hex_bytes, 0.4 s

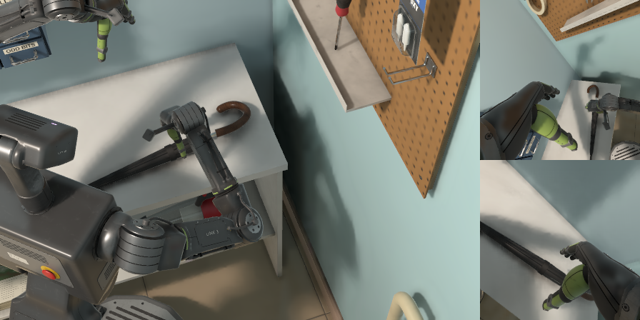R -251 1597 1163, 0 100 -2, -46 2 89, 96, tips 15 -12 123, 21 105 124, 4 106 126, -13 107 122, -28 104 102. L -314 1122 1086, 0 100 0, -41 0 -91, 96, tips 15 12 123, 21 -106 124, 4 -106 125, -13 -107 122, -28 -104 102. Camera 2549, -4 83 56, 100 5 0

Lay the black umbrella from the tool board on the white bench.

done
